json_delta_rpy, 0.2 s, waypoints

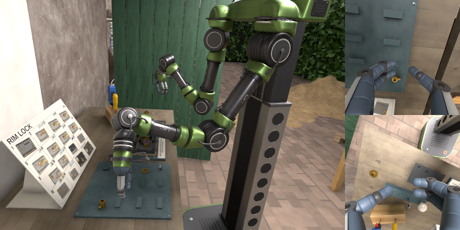R 325 -469 182, 0 0 -100, -26 97 0, 37, tips 0 -28 130, 12 27 131, -12 27 130. L 612 328 93, -1 0 -100, 21 98 0, 25, tips 0 22 145, 12 -21 146, -12 -21 146. Base. Camera 639 960 616, -25 -89 -37, -97 25 6

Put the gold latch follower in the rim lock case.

{"right": {"position": {"x": 0.0, "y": -0.1, "z": -0.1}, "grip": 0.29, "thumb": {"thumb_x": 0.0, "thumb_y": -0.2, "thumb_z": 0.1}, "index": {"index_x": 0.0, "index_y": 0.1, "index_z": -0.1}, "middle": {"middle_x": 0.0, "middle_y": -0.4, "middle_z": -0.1}}, "left": {"position": {"x": 52.1, "y": -25.7, "z": -17.8}, "rotation": {"roll": 0.3, "pitch": -0.3, "yaw": -2.5}, "thumb": {"thumb_x": 0.0, "thumb_y": 0.7, "thumb_z": -0.2}, "index": {"index_x": 0.0, "index_y": -0.1, "index_z": -0.1}, "middle": {"middle_x": 0.0, "middle_y": -0.4, "middle_z": 0.1}}, "base": {"forward": -0.2, "left": 0.2, "turn_left": 0.0}}
